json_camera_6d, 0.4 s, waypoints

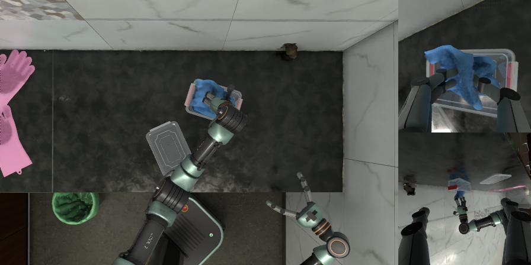R 305 205 1028, -63 -69 36, -74 67 -1, 126, tips 0 -76 146, 12 74 147, -12 73 147. L 67 -124 1085, -13 -36 92, 92 31 25, 23, tips 0 19 142, 12 -19 144, -12 -23 144. Camera 1198, 1 0 -100
{"right": {"position": [0.305, 0.205, 1.028], "rotation": [0.232, 0.276, 0.933, -0.740, 0.672, -0.015], "gripper": 0.126, "thumb": [0.000, -0.076, 0.146], "index": [0.012, 0.074, 0.147], "middle": [-0.012, 0.073, 0.147]}, "left": {"position": [0.067, -0.124, 1.085], "rotation": [0.374, -0.882, -0.287, 0.918, 0.308, 0.251], "gripper": 0.023, "thumb": [0.000, 0.019, 0.142], "index": [0.012, -0.019, 0.144], "middle": [-0.012, -0.023, 0.144]}}

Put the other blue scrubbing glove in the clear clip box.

{"right": {"position": [0.304, 0.205, 1.028], "rotation": [0.232, 0.276, 0.933, -0.740, 0.672, -0.015], "gripper": 0.126, "thumb": [0.000, -0.075, 0.146], "index": [0.012, 0.074, 0.147], "middle": [-0.012, 0.074, 0.147]}, "left": {"position": [0.066, -0.114, 1.025], "rotation": [0.370, -0.888, -0.273, 0.918, 0.306, 0.251], "gripper": 0.055, "thumb": [0.000, 0.037, 0.145], "index": [0.012, -0.033, 0.147], "middle": [-0.012, -0.033, 0.147]}}
